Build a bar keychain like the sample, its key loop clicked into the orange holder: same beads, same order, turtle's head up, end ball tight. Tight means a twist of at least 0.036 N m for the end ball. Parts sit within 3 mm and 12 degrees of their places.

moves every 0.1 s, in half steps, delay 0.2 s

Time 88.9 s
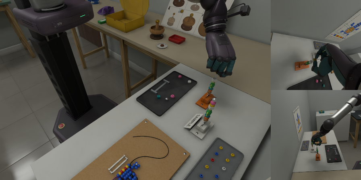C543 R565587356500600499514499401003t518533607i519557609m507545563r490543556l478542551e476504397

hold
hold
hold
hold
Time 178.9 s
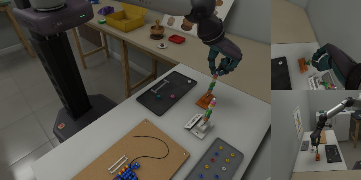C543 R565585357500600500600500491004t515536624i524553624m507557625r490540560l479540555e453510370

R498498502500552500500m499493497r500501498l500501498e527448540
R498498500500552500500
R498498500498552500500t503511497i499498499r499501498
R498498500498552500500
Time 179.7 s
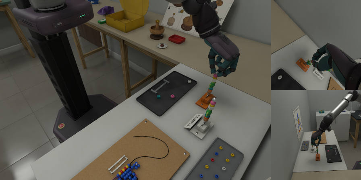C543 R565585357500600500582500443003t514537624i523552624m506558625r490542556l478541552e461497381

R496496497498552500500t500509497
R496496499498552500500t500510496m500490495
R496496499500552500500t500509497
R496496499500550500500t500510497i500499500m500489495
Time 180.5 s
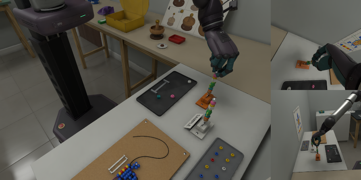C543 R566585357500600500540500408002t515538624i523550624m507559626r489543556l478542551e471497394

hold
Rt502515494i500499500m499485493
hold
hold
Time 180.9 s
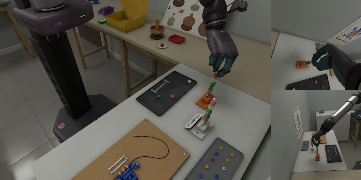C543 R566585357500600500523500403001t515539624i523550624m507559626r489543556l478542551e475500398

Rt502513495m498486493
Rt501506498m499494497
Rt500499500i500501500m500501500
Rt500497500i500503500m501503500
Rt500496500i501505500m501504500
Rt500487500i501518501m500511499r500498502l500499501
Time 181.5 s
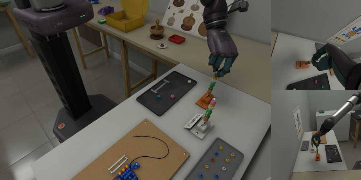C543 R566585357500600500522500402003t515537624i524550624m507561626r489543556l478542551e475501398

Rt500484500i501522500m500515499r500499504l500499503
Rt500487501i499523500m499510500l500499503
Ri499510500m499503500r500499506l501498506
Ri499502501l501499503
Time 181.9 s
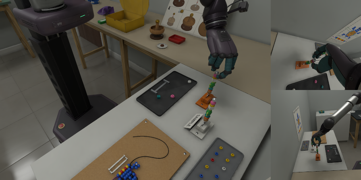C543 R565585357499600500522500402027t515526624i525566625m507571625r490541558l478541552e475501398

Rr500499505l500501503
R498490500r500500502l500500502
R496480499i500499500r500500502
R492460503
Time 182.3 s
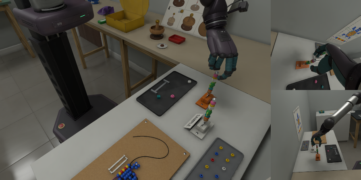C543 R565585357499600500522500402040t514520625i524575625m506575625r490540565l478540558e475501398

R483442508l501500501e480460495
R463430517e465434491
R440430528
R422436536
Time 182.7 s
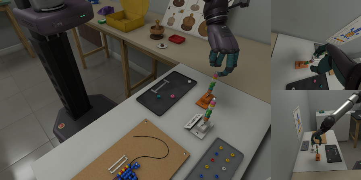C543 R565580358500600500522500402040t515520625i524575625m506575625r490540566l478539559e474497398

R416444541
R422456536500500500500
R440466528
R459478516
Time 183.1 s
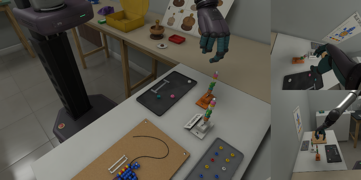C543 R555570363500600500522500403040t515520625i524575625m506575625r490540566l479539559e465482397

hold
hold
hold
hold
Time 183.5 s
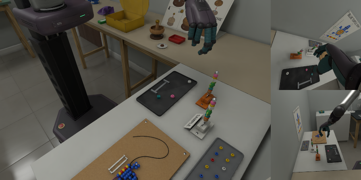C543 R548566366500600500522500403040t515520625i524575625m506575625r490540566l479539559e460474399

hold
Rt501498500i500502501m500498499
Rt500490501i498511502m499486491
Rt500479501i495522501m499472473
Rt500473499i495526498m500473462
Rt501478497i494519496m501487465
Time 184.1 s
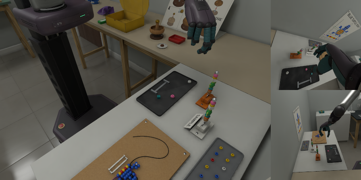C543 R548566366500600500522500403042t515517625i523579627m506570623r490540566l479539559e459474399

Ri496509497m501498479
Rt500495499m500499490
Rm500499494
Rt500502501i500498501
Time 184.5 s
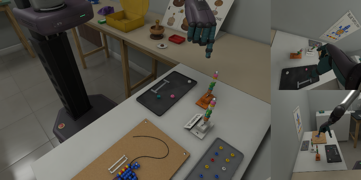C543 R548566366500600500522500403071t515489623i516605624m506545580r490540566l479539559e459474399

R496504497501502494500t500514502i500489502
R497512495502502488500t500513501i500489501
R497526490503506478500t500512500i500489500
R498540484503508466500t500510500e492502487
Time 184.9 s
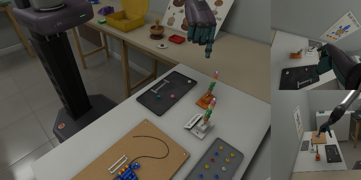C543 R548566366500600500522500402065t515492624i516601625m506544574r490540566l479539559e459474399

R499552482504510458500t500513500i500491499
R499558480504512454500t499514500i499488500
R499562482507512452500t500511500i500488500
R499564482507512450500t500509500i500488500
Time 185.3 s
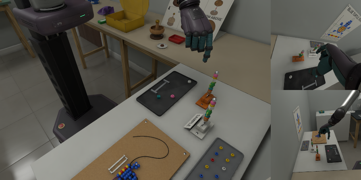C543 R549572364515599501518498402042t515508625i516588625m506544574r490540566l479539559e458474397

R498564484507512450500t500508500i500488500e520522501
R496566483509512451500t500498500i500499500e517536480
R493570489508510457500t500505499i500493499m500500499r500500499l500500499e491566422
R495562489508508461500t500504500i500496500m500500501r501500500l500499500e455600362
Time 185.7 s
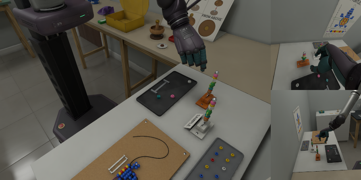C543 R550583361543590501510496401020t515522625i515571626m506544574r490540566l479539559e461477397

R501550490506508460500m500500501e428634334
R512540486506510460500t500502500i500498500m500500501e420664339
R523542483504510458500i499500500e424688366
R531542482503510464500r499500500l500501500e443684405
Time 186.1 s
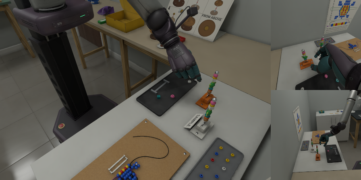C543 R550593359560580502505499400015t515526625i515567626m506543574r491540566l479539559e453494376

R534540487e465654445
R536532491500504486500e493610479
R537528497
R535522499
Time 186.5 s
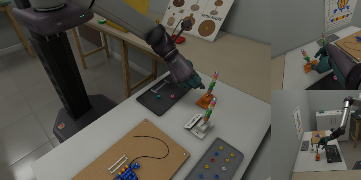C543 R555599357572569501501500400014t515526624i515568625m506543574r490540566l478539559e446515365

R530516500500500498500
R524508501
R520502501
R514500502
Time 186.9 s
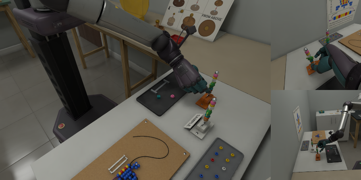C543 R561603357574567500500500400014t515526624i515568626m506543574r490540566l478539559e448524365

R508498501
hold
R502498500
hold
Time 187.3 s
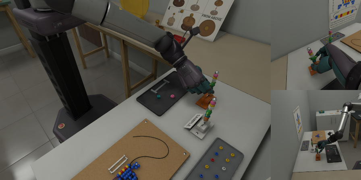C543 R564603357574567500500500400014t515526624i515568626m506543574r490540566l478539559e451525366

hold
hold
Rt500502500i500497500
R496498497t500505500i501494500
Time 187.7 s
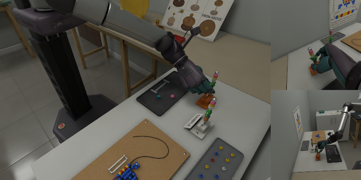C543 R564603357574567500500500400014t515526624i515568626m506543574r490540566l478539559e451525367

hold
Rt500504500i501494500
Rt500504500i500494500
Rt500504500i500494500
Rt500504500i500499499
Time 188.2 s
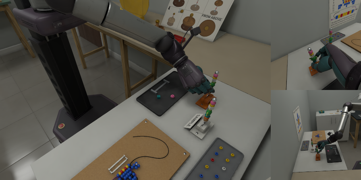C543 R564603356574567500500500400006t515531624i516562626m506543574r490540566l478539559e451525366

Rt500503499i501495498m500500499r500500499
Rt500504499i501494498m500500497r500500497l501500498
R500498500i501493499
R498498500500494500500t500504499m500500497r500500497l500500497
R498498500500488500500m500500497
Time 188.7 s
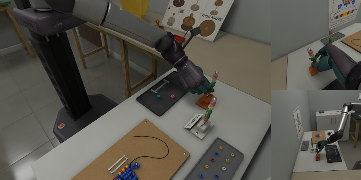C543 R564603356574567500500500400003t515533625i516559626m506544573r490540564l479539558e451525366

R498498498500480500500e474510482
R498498498500476500500m500500498r500501498l501501499e465520477
R498498498500474500500e459534476
R498498498500472498500e457538476
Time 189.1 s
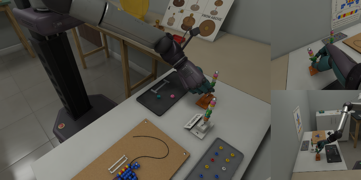C543 R564603356574567505507500400004t515533625i516559626m506544569r490540562l478540556e449525366

R500498498500474498500e462532481
R500498498500476498500e472524486
hold
hold
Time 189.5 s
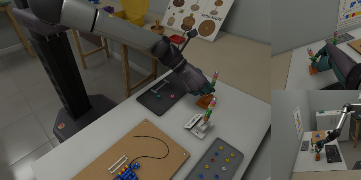C543 R564603356572567516522500402004t516532625i516559626m506544569r490541561l479541555e441531361

R498498502
hold
hold
Rt500504499i501496499
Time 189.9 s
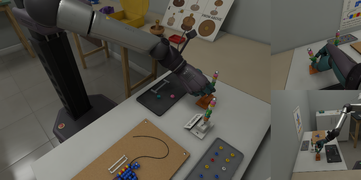C543 R564603356572567519525500403004t516532625i516559626m506544569r490541561l479541555e440531361

Rt500501500i500499500
Rt500499500i500501500
Rt500497500i500503500
Rt500495500i500504500
Rt499494500i499509499m500500502r500500502l500500502
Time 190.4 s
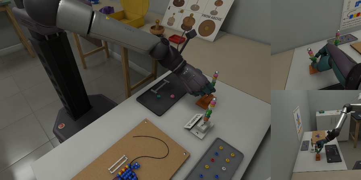C543 R564603356572567519526500403006t516531625i515560627m506544569r490541561l479541555e440531361

Rt499497500i499507499m500499503r500499503
Ri499503499m500499504r500499503
Rm500500502r500500502l500500502
Rm500500502r500500502
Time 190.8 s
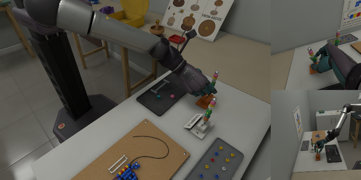C543 R564603356572567519526500403015t515526625i515568626m506543571r490540563l479540557e440531361

Rt500501500i500499500m500501502l500499501
R498494500499500504500
R500488500497500510500l500499501
R500480500496500514500
R500476502496500518500
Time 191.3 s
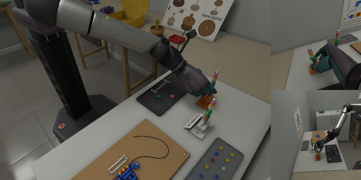C543 R564603356571567519526500403014t515527625i515568625m506544574r490540566l478540559e440531361

R498476502496500516500
R498482502496500514500l501500500
R498488502
hold
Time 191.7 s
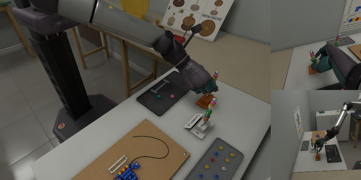C543 R564600356565574517526500403014t515527625i515567625m506544574r490540566l478539560e444522363

hold
hold
hold
Rt500506500i501495500
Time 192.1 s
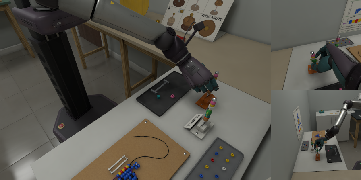C543 R564599356563575517526500403014t515527625i515567625m506544574r490540566l479539559e445521363

R500498500
Rt500507500i500495500
Rt500506499i500495500
Rt500501499i500495500
Ri501494500
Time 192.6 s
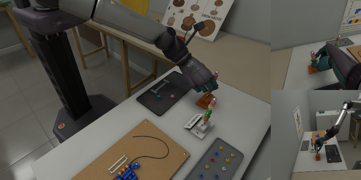C543 R564599356563575517526500403004t515533625i515561626m506544574r490540566l479539559e445520363

Rt500505499i500497499
Rt501508498i501497498m500500497r500501498l500500498
Rt501509498r500500497
Rt501507499i501496499m500500497r500500497l500500497
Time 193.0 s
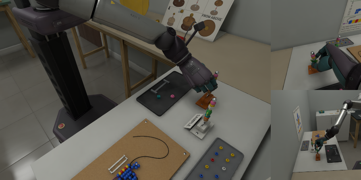C543 R564599356563575517526500403004t515532625i516559626m506544574r490540566l479539559e445521363

Rm500500497r500500497
Ri500495499m500500497r500501498l500501498
hold
hold
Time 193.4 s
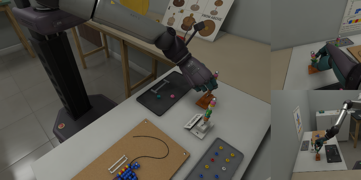C543 R564599356563575517526500403003t515534625i516560626m506544570r490540562l479539556e445521363

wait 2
R498498500500496500500
R498498500500490500500
R498498498500484500500
R499498496500478500500
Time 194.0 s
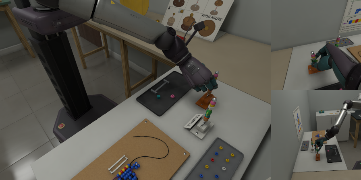C543 R564599356563575517526500403003t515534625i516560626m507544569r490541561l478540555e445520363

R499498496500474500500
R501498496500472500500
R501498496500474500500
R500498498500476500500
